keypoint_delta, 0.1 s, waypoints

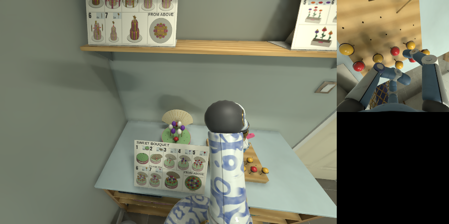R 424 654 413, 33 94 5, 59 -17 -79, 48, tips 0 28 103, 30 17 146, -29 17 147. Base. Camera 1629, 0 64 77, 100 0 0

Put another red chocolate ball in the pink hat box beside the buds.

R509515497499500504503499496t500500500i500500500m500500500 B500500500
